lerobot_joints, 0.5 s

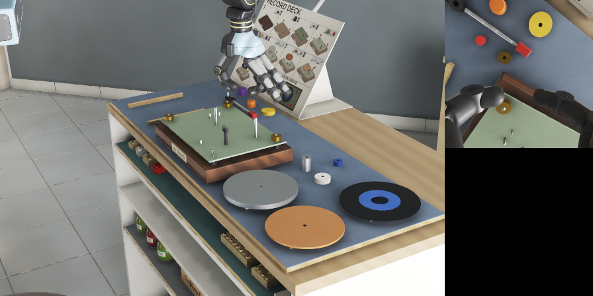R joints -1 59 13 96 -24 28 75, 733 127 104, -1 0 -100, 70 -71 0, 35, tips 0 -31 158, 30 122 159, 0 28 160, -30 124 157. Torso joints 753. Base. Camera 291 -1661 795, 19 89 -42, 97 -22 -4
{"j1.pos": -1.5, "j2.pos": 59.3, "j3.pos": 12.6, "j4.pos": 95.9, "j5.pos": -24.0, "j6.pos": 27.9, "j7.pos": 74.8, "grip.pos": 23, "thumb_x.pos": 0.0, "thumb_y.pos": -30.6, "thumb_z.pos": 157.9, "index_x.pos": 30.3, "index_y.pos": 122.4, "index_z.pos": 159.1, "middle_x.pos": 0.0, "middle_y.pos": 28.2, "middle_z.pos": 160.0, "ring_x.pos": -30.3, "ring_y.pos": 124.3, "ring_z.pos": 157.0, "t1.pos": 753.1, "forward.pos": 0.0, "left.pos": 0.0, "turn_left.pos": 0.0}

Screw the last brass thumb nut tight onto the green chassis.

{"j1.pos": -7.4, "j2.pos": 65.0, "j3.pos": 8.3, "j4.pos": 92.4, "j5.pos": -18.9, "j6.pos": 23.8, "j7.pos": 85.6, "grip.pos": 23, "thumb_x.pos": 0.0, "thumb_y.pos": -30.7, "thumb_z.pos": 158.0, "index_x.pos": 30.3, "index_y.pos": 124.8, "index_z.pos": 156.8, "middle_x.pos": 0.0, "middle_y.pos": 28.3, "middle_z.pos": 160.0, "ring_x.pos": -30.3, "ring_y.pos": 123.7, "ring_z.pos": 157.6, "t1.pos": 753.3, "forward.pos": 0.0, "left.pos": 0.0, "turn_left.pos": 0.0}
